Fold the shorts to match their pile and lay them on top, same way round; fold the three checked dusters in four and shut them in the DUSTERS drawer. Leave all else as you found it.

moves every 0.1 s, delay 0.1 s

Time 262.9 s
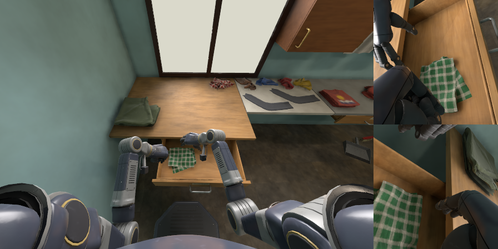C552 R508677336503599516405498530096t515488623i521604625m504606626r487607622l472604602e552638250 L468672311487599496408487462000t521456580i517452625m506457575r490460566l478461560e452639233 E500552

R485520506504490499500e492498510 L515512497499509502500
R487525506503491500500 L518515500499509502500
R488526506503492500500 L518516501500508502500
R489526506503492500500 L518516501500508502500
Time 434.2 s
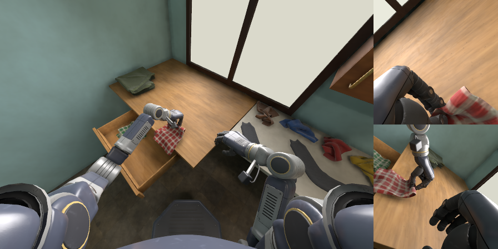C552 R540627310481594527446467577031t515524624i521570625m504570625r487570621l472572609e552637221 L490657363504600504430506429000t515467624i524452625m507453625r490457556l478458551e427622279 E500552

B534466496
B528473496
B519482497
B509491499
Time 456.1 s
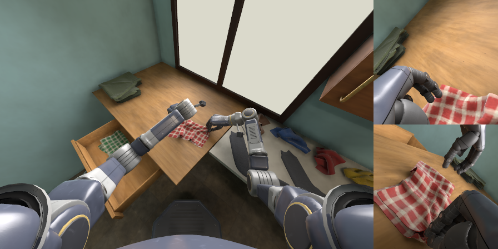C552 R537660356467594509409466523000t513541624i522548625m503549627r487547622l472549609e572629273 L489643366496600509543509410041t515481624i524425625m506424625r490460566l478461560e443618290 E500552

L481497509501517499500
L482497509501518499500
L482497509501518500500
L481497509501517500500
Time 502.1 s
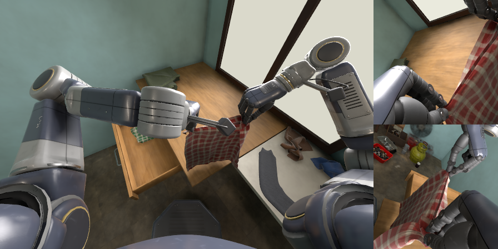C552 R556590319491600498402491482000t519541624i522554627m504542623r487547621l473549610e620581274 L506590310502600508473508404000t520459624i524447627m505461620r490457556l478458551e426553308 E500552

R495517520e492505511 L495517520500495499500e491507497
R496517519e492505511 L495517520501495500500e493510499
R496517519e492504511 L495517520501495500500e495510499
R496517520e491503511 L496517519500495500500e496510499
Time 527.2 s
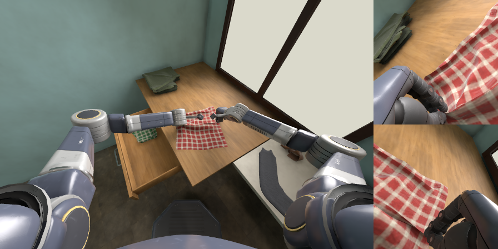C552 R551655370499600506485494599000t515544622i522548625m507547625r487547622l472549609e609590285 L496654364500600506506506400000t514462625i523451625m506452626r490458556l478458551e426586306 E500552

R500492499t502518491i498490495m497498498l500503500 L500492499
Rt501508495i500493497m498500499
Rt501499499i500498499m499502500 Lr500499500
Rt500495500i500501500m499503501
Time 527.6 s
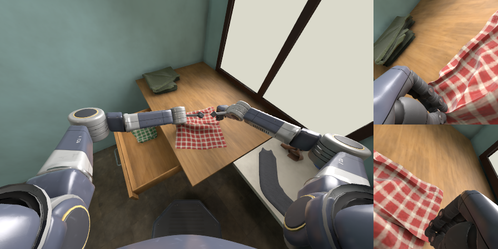C552 R551651370499600507485493599000t514545622i522550625m504548624r487551622l472553609e610589285 L496651364500600507506507400000t514462625i523451625m506452626r490457556l478458551e425584306 E500552

Rt500496501
Rt500497501i500501501r500501500l500501500
R498500499t500490502i501509502m500509502r499509501l499508501
R497501500500501500500t501480502i500521502m500517501r500521501l499520501
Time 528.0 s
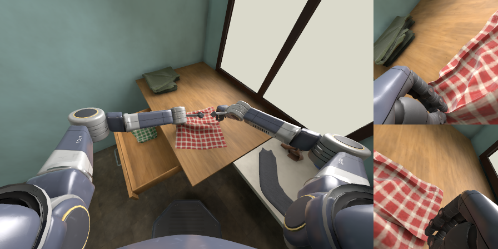C552 R551651370499600507485493599000t513540622i522551626m503551625r487551622l472553609e610589285 L496651364500600507506507400000t514462625i523451625m506452626r490457556l478458551e425584306 E500552

R497502501499501500500t501476501i500523500m500526500r500525500l500524500
R497502502498501500500i499518499m501519499r501517499l500516500e495497507
R496502502i499511498m501512499r500510499l501510499e494497508
R496503502499502500500t500497500r500504499l501505499
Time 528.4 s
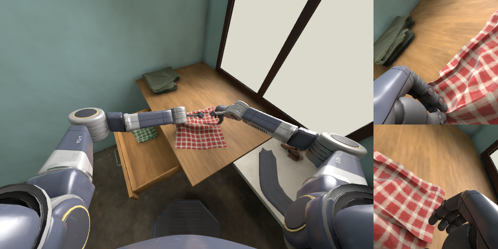C552 R550652371499600505486495599041t514518624i523573627m503575626r487575622l472576610e609589286 L496651364500600507506507400000t514462625i523451625m506452626r490457556l478458551e425584306 E500552

R496503501499502500500
R496502501499501500500t501500501i499500500
R496502502498501499500
R496503502
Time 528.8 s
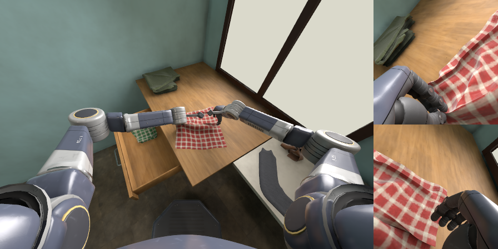C552 R548654372499600503489497599049t514515624i522579625m503579625r487579621l473581609e607589288 L496652364500600507506507400000t514462625i523451625m506452626r490457556l478458551e425585306 E500552

R497502501499501500500
R499501500
hold
R499499499
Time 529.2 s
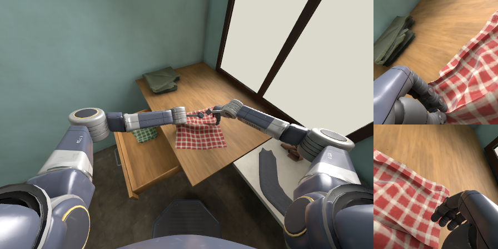C552 R547655373500600501490499600048t515515625i521578626m503579625r487579621l473581609e605589290 L496652364500600507506507400000t514462625i523451625m506452626r490457556l478458551e425585306 E500552

hold
hold
R499503499
R499507499
R500511499
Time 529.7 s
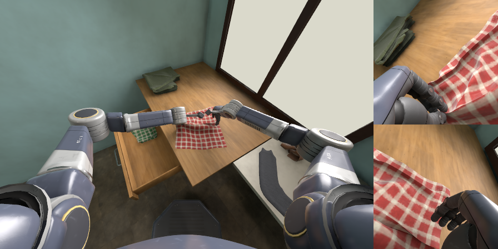C552 R547656373500600501490499599048t515515625i521578626m503579625r487579621l473581609e604590290 L496652364500600507506507400000t514462625i523451625m506452626r490457556l478458551e425585306 E500552

R500512499
R499511499
R500509499
R500507499
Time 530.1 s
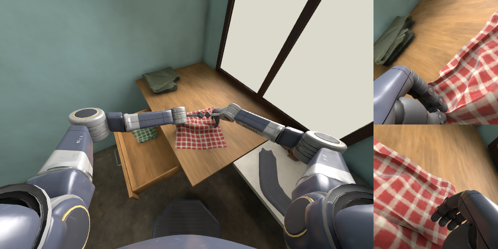C552 R547662373500600501490499599048t515515625i521578626m503579625r487579621l473581609e603592290 L496652364500600507506507400000t514462625i523451625m506452626r490457556l478458551e425585306 E500552

R500505499
R499503499e498499503
R500503499t500501500
hold
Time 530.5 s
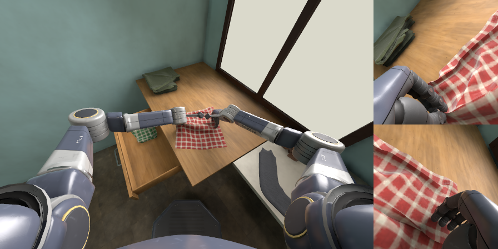C552 R547663373500600501490499599048t515515625i521578626m503579625r487579621l473581609e603593290 L496651364500600507506507400000t514462625i523451625m506452626r490457556l478458551e425584306 E500552

hold
Rt500505500i500496500m501496500r500496500l500496500
Ri500495500m501495500r500495500l500495500
Ri500495500l500495500
Rt500505500i500495500m500495500r500495500l500495500
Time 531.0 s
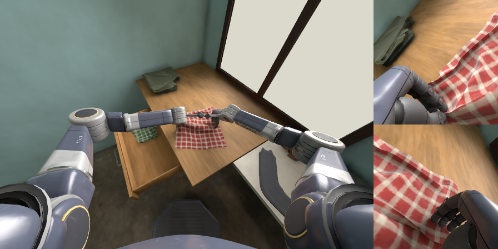C552 R547663373499600501490499599045t515515625i521575626m504576625r487576621l473578609e603593290 L496651365500600507506507400000t514462625i523451625m506452626r490457556l478458551e425584306 E500552

R500503499t500505500i500495500m500495500r500495500l500495500
Ri500494500m500495500l500495500
Rt501506500i500494500m500495500r500495500l500495500
Rt501507500i500494500m500495500r500495500l499495500
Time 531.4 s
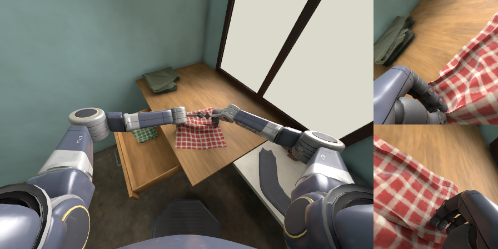C552 R547663373500600501490499599038t514517625i521569626m504570625r487570621l473572609e603593291 L496651365500600507506507400000t514462625i523451625m506452626r490457556l478458551e425584306 E500552

Ri500494500m500495500l499495500
Rt501507500i500494500m500495500r500495500l500495500
Rt501508500i500494500m500495500r500495500l500495500
Rt500508499i500494500m500495500l500495500
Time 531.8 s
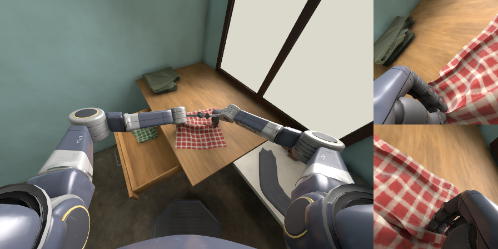C552 R547663373500600501490499599028t515520625i521562626m504564625r487565621l472566609e603593291 L496651365500600507506507400000t514462625i523451625m506452626r490457556l478458551e425585306 E500552

Rt500509499i500494500m500495500r500495500l500495500
Rt500509499i500493499m500495500r500495500l500495500
Ri500493499m500495500r500495500l500495500
R501503498501501500500t501506500i500494499m500495500r500495500l500495500
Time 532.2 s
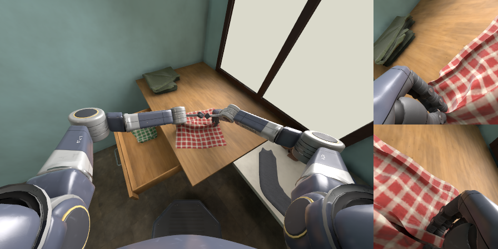C552 R547663374499600501490499599014t514527624i521555626m504558625r487559621l472560609e603593290 L496651365500600507506507400000t514462625i523451625m506452626r490457556l478458551e425584306 E500552

Rt501506500i500495499m500495500r500495500l500495500
Rt500506500i500496499m500495500r500495500l500495500
Rt500507500m500495500r500495500l500495500
Rt500502500m500495500r500495500l500495500
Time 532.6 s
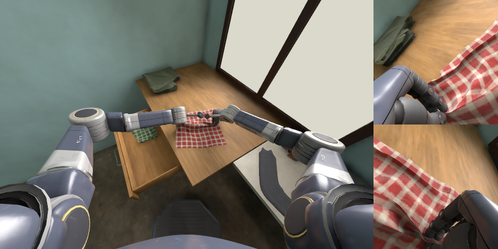C552 R547663373499600502491498600005t515530625i521549625m504552626r487553622l472554609e603593290 L496651365500600507506507400000t514462625i523451625m506452626r490457556l478458551e425584306 E500552

Rt501513497i499496499m500497499r500495500
Rt503528490i498488495m500493496
Rt505540482i498481491m501490494
Rt506540480i499479490m501490494
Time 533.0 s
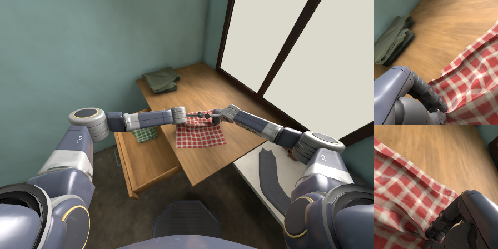C552 R547663374499600502491498600001t514533625i520549625m504549626r487547622l472549609e603593290 L496651365500600507506507400000t514462625i523451625m506452626r490457556l478458551e425584306 E500552

Rt508538480i500479489m500490494
hold
Rm500489494
Rt507538481m503489494
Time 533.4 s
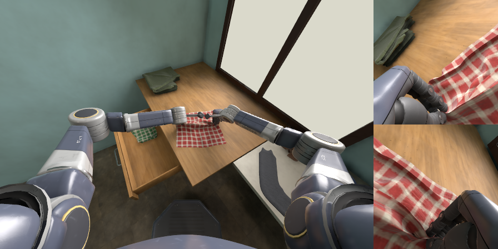C552 R547663374499600502491498600000t513537624i521548625m502549625r487547622l472549609e603593290 L496651365500600507506507400000t514462625i523451625m506452626r490457556l478458551e425584306 E500552

hold
hold
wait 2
R500501498
R500497498501499500500
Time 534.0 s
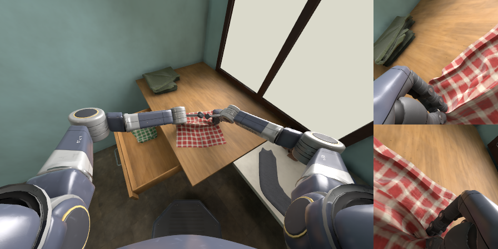C552 R547663374499600502491498600000t514537624i522549625m508550626r487547622l472549609e603593290 L496651365500600507506507400000t514462625i523451625m506452626r490457556l478458551e425584306 E500552

R501492498
R501487498501500500500
R500484498502500500500
R500484499502499500500
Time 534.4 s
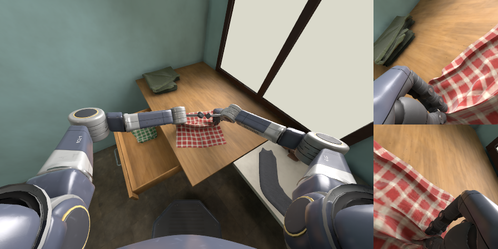C552 R547660373499600503490497599000t514538624i522549625m508550626r487547622l472549609e604592289 L496651364500600507506507400000t514462625i523451625m506452626r490457556l478458551e425584305 E500552

R501484499502499500500
R501485499e504492500
R500488499501500500500e503492501
R500492499501500500500
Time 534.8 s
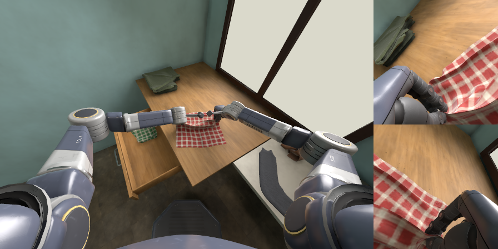C552 R548653373499600506489494599000t514538624i522549625m508550626r487547622l472549609e606590288 L496651364500600507506507400000t514462625i523451625m506452626r490457556l478458551e425584306 E500552

R500496498
hold
R499499499
hold
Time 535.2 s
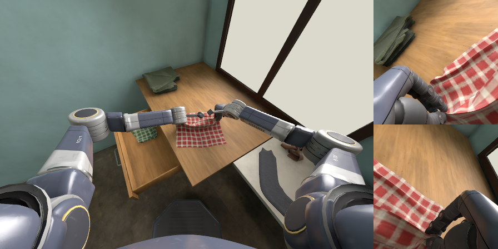C552 R548651373499600507489493599000t514538624i522549625m508550626r487547622l472549609e607588288 L496651364500600507506507400000t514462625i523451625m506452626r490457556l478458551e425584306 E500552

R499498499 L499498499
R500494499501499500500 L499494499501500500500
R500489499 L500488499
R500482499502499500500 L500482498502499500500
R500477498503498500500 L500478498503499500500e499487503
